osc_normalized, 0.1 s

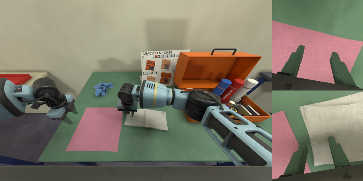R 461 50 30, 1 2 -100, -6 -100 -2, 40. L 400 344 104, 0 0 -100, 100 -1 0, 49. Base. Head 0 44. Camera 148 0 549, 72 0 -70, 0 -100 0

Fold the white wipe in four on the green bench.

[0.001, -0.003, -0.015, 0.000, 0.000, 0.000, 0.27, 0.000, 0.000, 0.000, 0.000, 0.000, 0.000, 0.10, 0.000, 0.000, 0.000, 0.000, 0.000]
